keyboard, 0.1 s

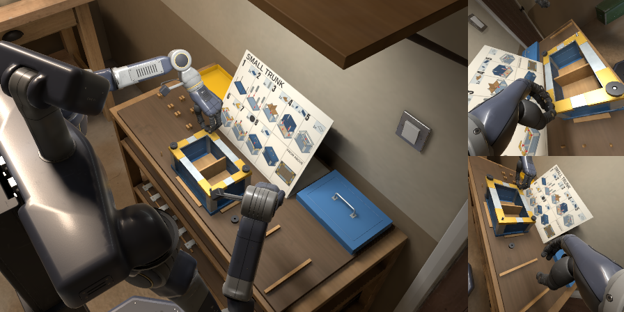R 66 1004 666, 0 100 0, 25 0 97, 34, tips 15 22 124, 23 71 126, 7 72 125, -10 40 66, -21 39 59. L -87 1085 1060, 1 100 0, -79 1 62, 13, tips 22 -34 123, 25 -64 126, 5 -58 123, -10 -40 59, -21 -39 53. Base. Camera 1222, 0 76 65, 100 0 0

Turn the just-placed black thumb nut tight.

L> x12
